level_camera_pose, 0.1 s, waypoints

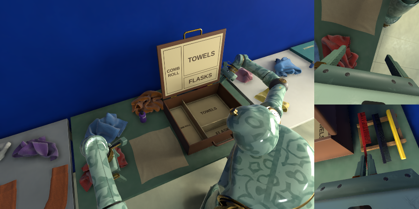R 397 885 950, -60 76 -24, -37 0 93, 6. L -194 748 302, 23 97 5, 38 -4 -93, 110. Base. Camera 924, -3 75 66, 100 5 0
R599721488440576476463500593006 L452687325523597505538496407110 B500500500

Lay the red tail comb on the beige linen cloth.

R605719490439576477464499593000 L452687326
